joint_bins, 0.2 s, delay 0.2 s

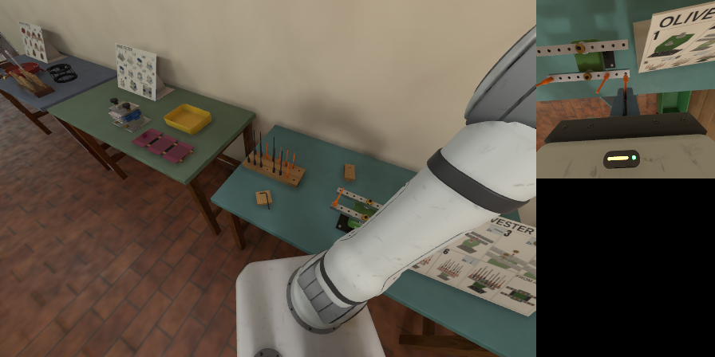R joints 66 9 127 0 44 -30, 218 -349 277, 0 0 -100, -58 -81 0, 4. Torso joints 543. Base. Camera -2 141 808, 61 -7 -79, -12 -99 0

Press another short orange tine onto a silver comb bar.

128 132 130 128 122 128 0 128 128 128 128
